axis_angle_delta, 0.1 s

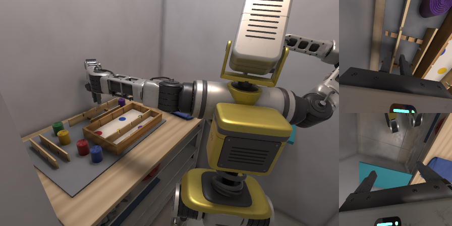R 308 -147 302, 0 0 -100, 0 100 0, 110. L 394 661 89, 0 0 -100, -43 -90 0, 22. Base. Camera -481 191 582, 86 5 -51, 10 -99 7

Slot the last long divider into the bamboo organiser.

right position: 0.0 0.0 0.0
left position: 0.0 0.0 -0.3; rotation: 0.94 -0.33 0.01 0.4
base: 0.0 0.0 0.0
